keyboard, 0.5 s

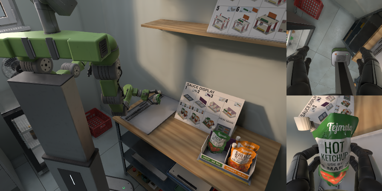R 84 798 1172, 93 37 -1, -29 72 -63, 46, tips 18 -32 147, 18 30 148, -18 30 148, -18 -30 147. L -431 657 1372, 0 100 0, 97 0 -23, 126, tips 18 74 147, 18 -74 147, -18 -74 147, -18 74 147. Base. Camera 931, -3 54 84, 100 5 0

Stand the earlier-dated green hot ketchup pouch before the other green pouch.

R> d5 r4 w5 k12 q7 l5 x15
